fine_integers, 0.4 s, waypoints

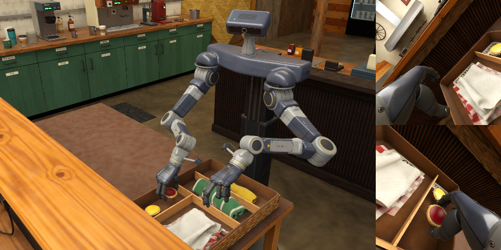R 570 30 62, 0 -2 -100, 100 -1 0, 47, tips 15 10 124, 24 73 126, 6 72 125, -10 41 60, -21 40 55. L 581 302 193, 28 9 -96, -95 18 -26, 77, tips 15 0 124, 23 -93 125, 6 -93 125, -10 -40 66, -22 -39 60. Base. Camera 1328 908 964, -63 -64 -44, -71 70 0
56954,3020,6189,22218,22050,-168,4689,1491,1045,12397,2376,7290,12558,617,7178,12515,-962,4086,6048,-2126,4016,5500,58054,30200,19254,-18490,21870,-1570,7742,1463,-37,12440,2345,-9301,12489,644,-9257,12523,-1013,-3998,6584,-2153,-3902,5956,0,0,0

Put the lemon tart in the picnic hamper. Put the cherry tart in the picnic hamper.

56654,3128,2883,22020,21849,-522,3185,1443,1538,12360,2347,7004,12519,618,7105,12484,-978,4117,6104,-2092,4017,5503,58043,30212,19238,-18493,21872,-1577,7771,1470,-46,12443,2349,-9286,12490,640,-9316,12520,-1019,-3979,6578,-2125,-3904,5962,-4,4,1
